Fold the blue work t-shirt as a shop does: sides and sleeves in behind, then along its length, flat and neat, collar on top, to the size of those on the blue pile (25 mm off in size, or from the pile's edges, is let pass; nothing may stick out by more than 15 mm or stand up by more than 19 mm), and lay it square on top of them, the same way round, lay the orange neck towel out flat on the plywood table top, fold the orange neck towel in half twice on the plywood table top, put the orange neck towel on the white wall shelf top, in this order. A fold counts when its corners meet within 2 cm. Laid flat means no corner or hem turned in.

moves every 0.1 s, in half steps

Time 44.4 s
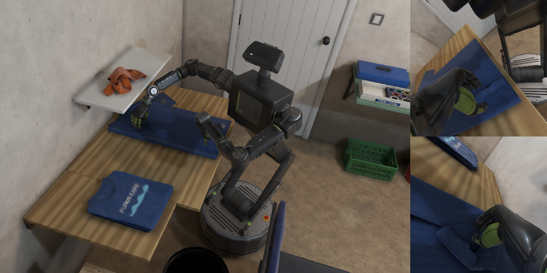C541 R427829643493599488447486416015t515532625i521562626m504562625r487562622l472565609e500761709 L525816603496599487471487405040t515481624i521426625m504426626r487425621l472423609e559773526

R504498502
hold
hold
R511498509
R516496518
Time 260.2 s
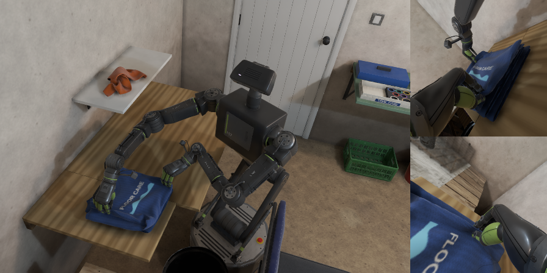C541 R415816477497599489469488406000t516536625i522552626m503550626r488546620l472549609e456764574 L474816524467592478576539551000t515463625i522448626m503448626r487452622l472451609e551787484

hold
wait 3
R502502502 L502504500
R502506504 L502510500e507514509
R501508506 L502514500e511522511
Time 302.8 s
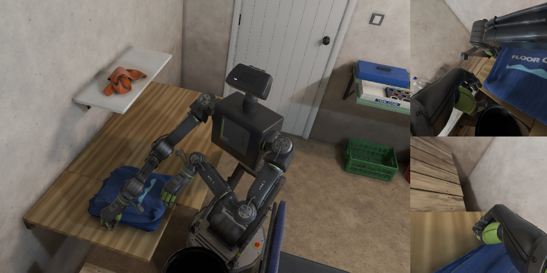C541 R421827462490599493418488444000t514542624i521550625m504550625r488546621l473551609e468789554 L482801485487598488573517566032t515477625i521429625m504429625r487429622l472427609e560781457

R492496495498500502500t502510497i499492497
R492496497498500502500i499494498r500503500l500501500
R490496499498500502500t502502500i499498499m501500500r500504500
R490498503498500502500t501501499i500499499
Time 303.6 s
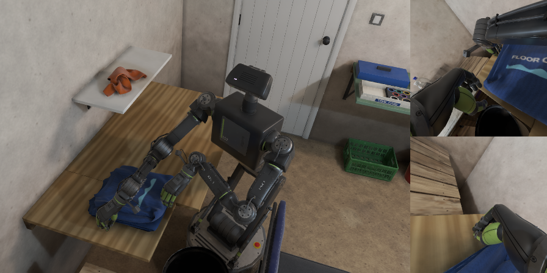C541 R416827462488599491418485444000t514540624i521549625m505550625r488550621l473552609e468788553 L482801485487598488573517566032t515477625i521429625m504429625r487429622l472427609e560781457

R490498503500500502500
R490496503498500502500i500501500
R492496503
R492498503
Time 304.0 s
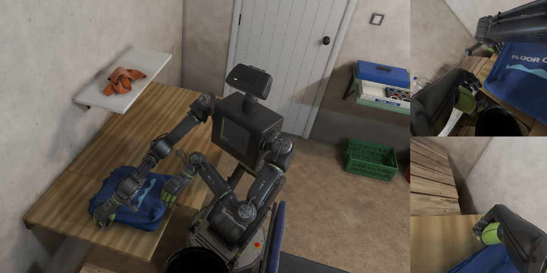C541 R414827462487599491418484444000t514540624i521549625m505550625r488550621l473552609e467788553 L482801485487598488573517566032t515477625i521429625m504429625r487429622l472427609e560781457

R492496503500500502500
R492496503
R492498503
R492498503498500502500t501503499
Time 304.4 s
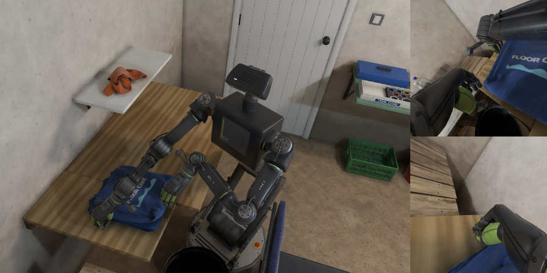C541 R411827463486599490419483445000t514540624i521549625m505550625r488550621l473552609e467787553 L482801485487598488573517566032t515477625i521429625m504429625r487429622l472427609e560781457

R492496503
R491498505i501502500m499499499
R491496505500500502500
R491498505
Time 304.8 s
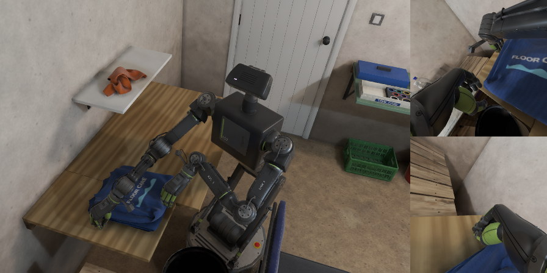C541 R409827463485598490419482445000t514540624i522549625m504549625r488550621l473552609e466787554 L482801485487598488573517566032t515477625i521429625m504429625r487429622l472427609e560781457

R492498503
R491496505t500502499
R493496505498500502500
R493498507
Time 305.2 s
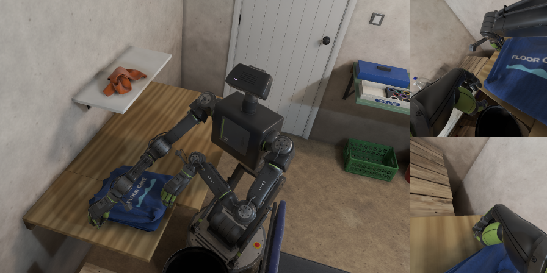C541 R406827464484598489419481445000t513540623i522549625m504549625r488550621l473552609e466786554 L482801485487598488573517566032t515477625i521429625m504429625r487429622l472427609e560781457

R495498510t501503499i500499499
R497496512t503520492i498489495m501495498r500498499
R499496512t506535481i497481490m501491495r501496498l500499500
R501498512t507538478i497480489m501490495
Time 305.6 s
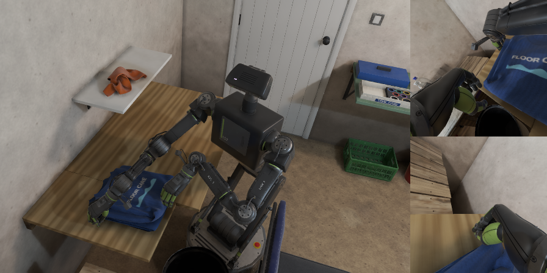C541 R405827466484598489419481445000t512545622i521546624m503549625r488548620l473552609e465787556 L482801485487598488573517566032t515477625i521429625m504429625r487429622l472427609e560781457

R503498510i497481489m501490494
R503496510t508533479i497480488l500499500
R505496511t508530482i498482490m503490494
R505498513t507526486i498484492m503490495
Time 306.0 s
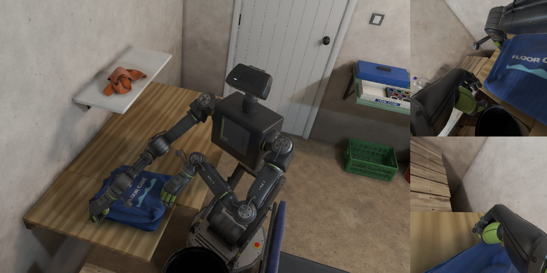C541 R406826468484598489419480445000t512549621i521545624m502550625r489546619l473552609e464788558 L482801485487598488573517566032t515477625i521429625m504429625r487429622l472427609e560781457

R505500511t506521490i498487494m503492496r500501501
R505500511t506515493i498489495m502493497r499502501
R505500509t504511495i499491496m499494497
R503500508t503507498i498494498r499502501
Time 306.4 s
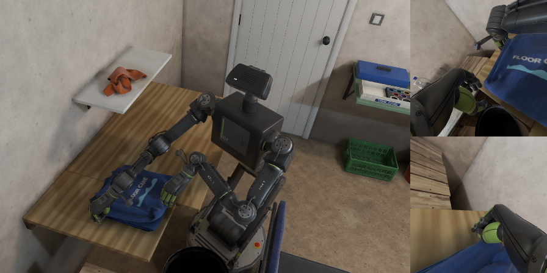C541 R406827470484598489419481445000t513548621i524545624m503551626r488548620l474552609e464789560 L482801485487598488573517566032t515477625i521429625m504429625r487429622l472427609e560781457

R503498506t502501500i497498499m501496498
R504498504t503501500i497498499l499499500
R504498502t503501500
R504500502t503501500m500496498
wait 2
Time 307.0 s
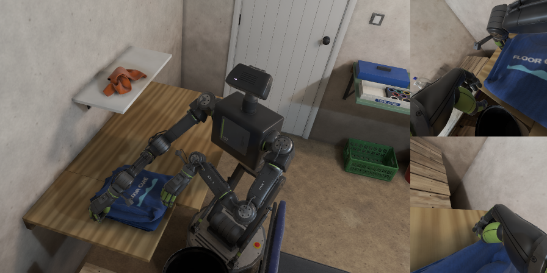C541 R406827471484598489419481445000t512547622i521546624m503551626r487549621l474552610e464790561 L482801485487598488573517566032t515477625i521429625m504429625r487429622l472427609e560781457

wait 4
R502498500
R502492498
R501484494
R497474490
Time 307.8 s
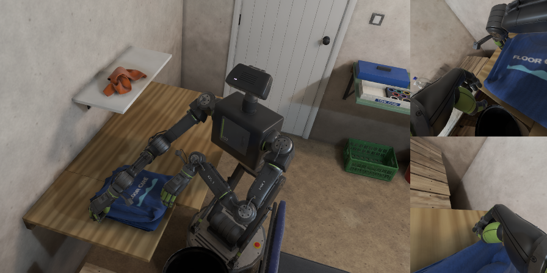C541 R406826470484598489419481445000t512547622i521546624m503551626r487549621l473552609e464789560 L482801485487598488573517566032t515477625i521429625m504429625r487429622l472427609e560781457

R497468490t504503499i499496498l500499500
R501462494t504504499i499495498m501495498
R504458498t504505499i499495498
R505450507500498500500t505506498i499494497m501494497l500499500e483484506
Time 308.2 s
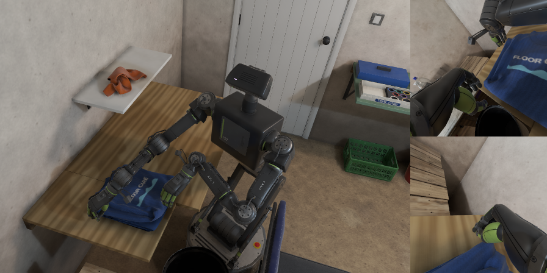C541 R406819469484598489419481445000t512548622i521546624m503552627r487549621l473551609e463786559 L482801485487598488573517566032t515477625i521429625m504429625r487429622l472427609e560781457

R507446513500494500500t505507497i499493497r500499500
R507464511t504501500i500499500m501497498r500501500l500501500
Rt504502500l500502500
Rt503496501i501503501m500498499
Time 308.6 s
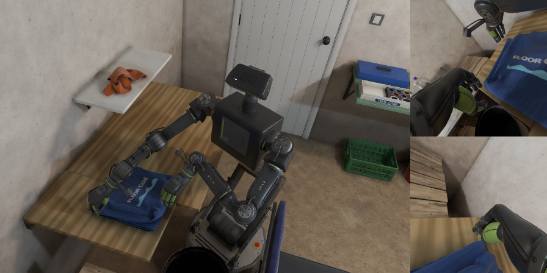C541 R407812471485598489420481443000t512548622i521547625m504552627r487550621l473551609e460785561 L482801485487598488573517566032t515477625i521429625m504429625r487429622l472427609e560781457

Ri501503501m500498499
Rt502495501i501502501m500498499
R504496500t502497500
Ri501502501
Rt501497500m500499499
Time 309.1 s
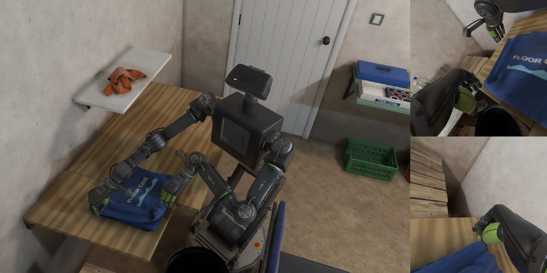C541 R407812470485598489420481443000t512546621i522548625m503552626r487550621l473552609e460785561 L482801485487598488573517566032t515477625i521429625m504429625r487429622l472427609e560781457

R504492504t501496501i502503501m500500499r500501501l499501500
R510474515500496500500t501488502i503512503m499508501r500509501l499507501
R517460528500492500500t500476502i502523503m499517501r500518501l498518501
R520468536502492500500t500472502i501524502m499519501r500522501l499523500
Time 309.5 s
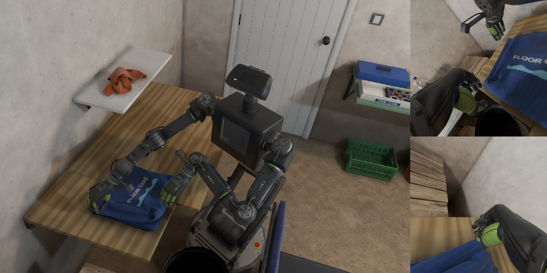C541 R408807473485598488422481440008t513536623i525558627m502559627r487558622l472560610e459785565 L482801485487598488573517566032t515477625i521429625m504429625r487429622l472427609e560781457

R522482539502490500500t501480501i500517499m501518499r500514500l501517499
R524488541500490498500i498510498r500511499l501510499
R525490547502490498500t501497500
R526492553502490498500t501500500i498502499
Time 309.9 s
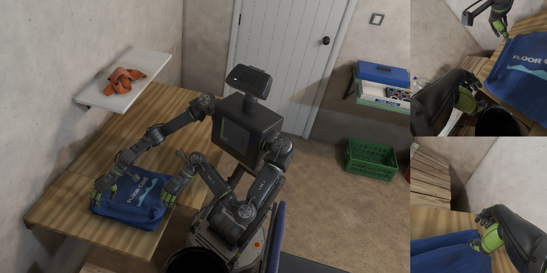C541 R413805483486598488426482435046t513516624i523576626m503577626r487576622l472578610e457787575 L482801485487598488573517566032t515477625i521429625m504429625r487429622l472427609e560781457

R528492557502490498500r500501500
R530492558500490498500i499500500
R532494560500490498500t501501501i499500500m501499500
R532496560502490498500
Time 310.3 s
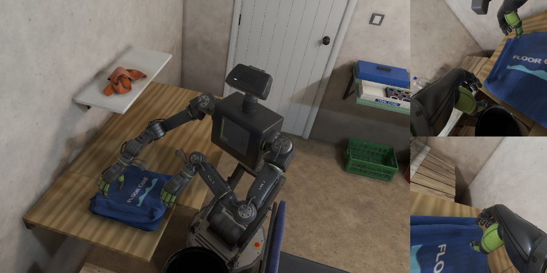C541 R419804495488598487431482429045t514517624i522577626m504577626r487577621l472578610e457789589 L482801485487598488573517566032t515477625i521429625m504429625r487429622l472427609e560781457

R530496558502490498500e497490564
R530496556502490496500m500500499
R530496554502490496500
R531498552502488498500
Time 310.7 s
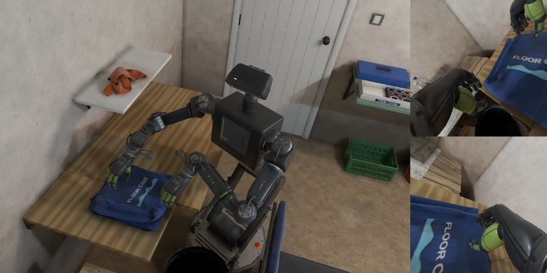C541 R425803508490599488437484424044t515517625i521577626m504576625r487577621l472578610e457787603 L482801485487598488573517566032t515477625i521429625m504429625r487429622l472427609e560781457

R531498550502488498500
R533500550504490498500
R533500548504490498500
R531502546502490496500
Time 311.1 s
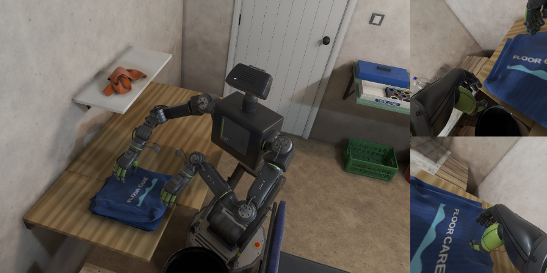C541 R432804519492599489443486419044t515517625i521577626m504577625r487577621l472578610e458784616 L482801485487598488573517566032t515477625i521429625m504429625r487429622l472427609e560781457

R530502541502492496500
R526502537502494498500
R525502533502494498500
R521502526502494498500
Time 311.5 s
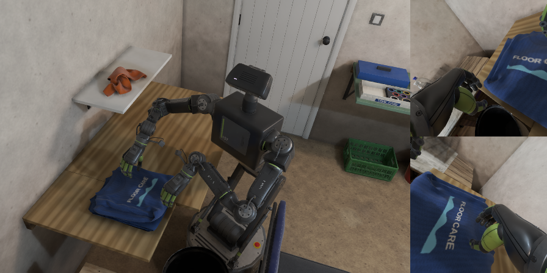C541 R438805527494599490447488416044t515517625i521577626m504577625r487577621l472578610e461778626 L482801485487598488573517566032t515477625i521429625m504429625r487429622l472427609e560781457

R518502522502494500500
R516502518
R513500513500496500500
R507498507
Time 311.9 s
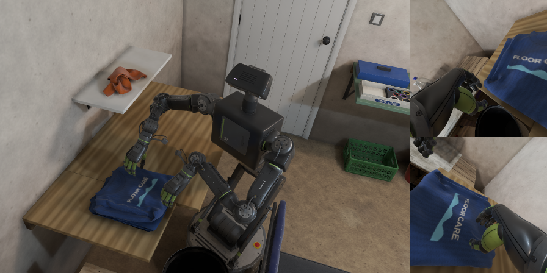C541 R441806531494599491450489414044t515517625i521577626m504577625r487577621l472578610e462774632 L482801485487598488573517566032t515477625i521429625m504429625r487429622l472427609e560781457

hold
hold
L494500495t500506500i500494500m500494500r500494500l500494500
L483500488
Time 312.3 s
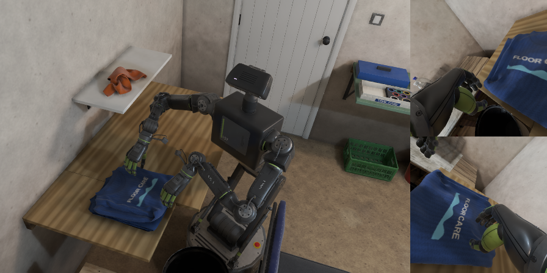C541 R441806531495599491450489414044t515517625i521577626m504577625r487577621l472578610e462774632 L481801485487598488573517566034t515478625i521428625m504428626r487428622l472426609e560781457

L472502483500498502500
L464504478e486488502
L460506476500498500500
L459506473500498500500
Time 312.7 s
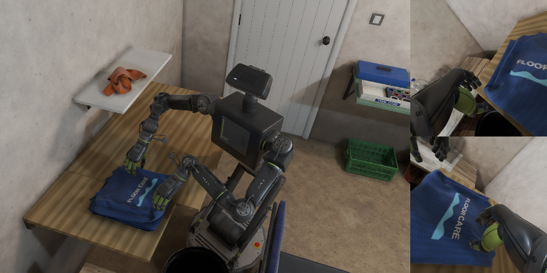C541 R441806531495599491450489414044t515517625i521577626m504577625r487577621l472578610e462774632 L473802480487598488572517567044t515483625i521424625m504424626r487423622l472421609e557779458

L457504473
L459504473498498502500
L460504476
L462504478500498500500
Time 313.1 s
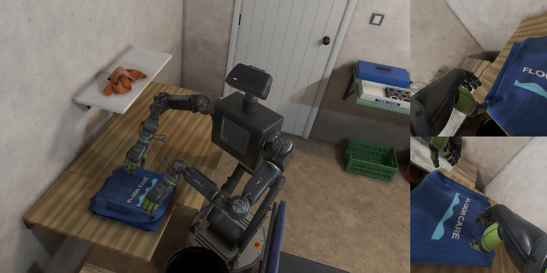C541 R441806531495599491450489414044t515517625i521577626m504577625r487577621l472578610e462774632 L463804475487598487571518568044t515483625i521423625m504424626r487423622l472421609e553778460

L470502481
L479502488500498502500
L491500493
hold
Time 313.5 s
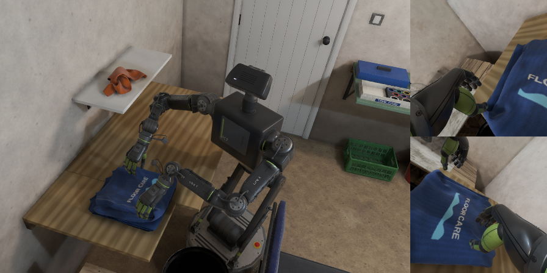C541 R441806531495599491450489414044t515517625i521577626m504577625r487577621l472578610e462774632 L458804472488598488570518569044t515483625i521423625m504424626r487423622l472421609e550777462

hold
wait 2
R502498498 L504498498 B500500499
R502498496 L507498495 B500500498
R505498492 L509496493500498500500 B500500496
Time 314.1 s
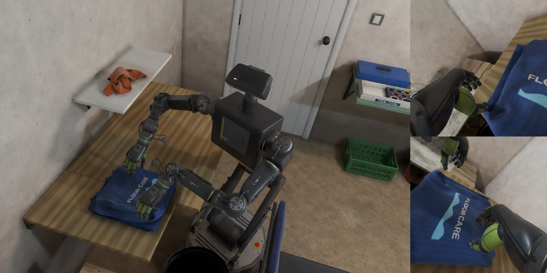C541 R441806531495599491450489414044t515517625i521577626m504577625r487577621l472578610e462775632 L458804471487598487571518569044t515483625i521423625m504424626r487423622l472421609e551777462

R507498489500498500500 L511496491 B500500494
R506498487500496500500 L513498489500496500500e507494491 B500500492
R506496483500496500500 L516498486500496500500 B500500490
R508498479500496500500 L516496482500496500500 B500500488
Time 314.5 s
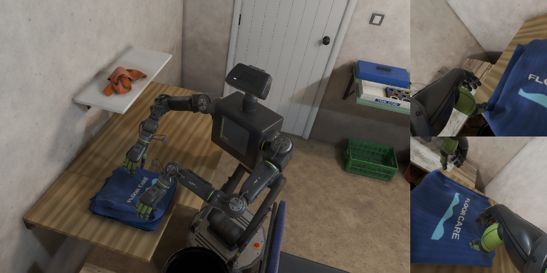C541 R441806531495599491450489414044t515517625i521577626m504577625r487577621l472578610e463777631 L458804471487598487570518569044t515483625i521423625m504424626r487423622l472421609e550776460

R509498477500494500500 L518498480500494500500 B500500487
R509498475500494500500 L521498478500494500500 B500500486
R509498473500494500500 L523498476500494500500 B500500485
R509496471500494500500 L525498475500492500500 B500500483
